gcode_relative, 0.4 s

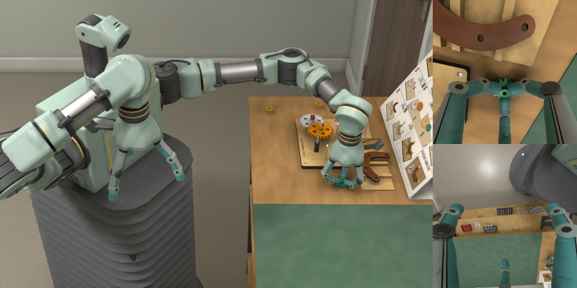R 333 -189 311, 0 0 -100, 0 100 0, 142, tips 0 -82 147, 71 41 147, -71 41 147. L 555 355 3, 0 0 -100, 98 -19 0, 14, tips 0 14 133, 13 -8 133, -13 -8 132. Base. Camera 1038 -872 1163, -47 63 -63, 81 59 -1

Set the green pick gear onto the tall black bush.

T2 G91 G1 X0.0 Y0.0 Z0.0 A0.0 B0.0 C0.0 S0.0
T2 M100 (thumb) 0.0 -2.2 -2.4
T2 M100 (index) -3.8 2.0 -3.3
T2 M100 (middle) 3.9 2.6 -3.1
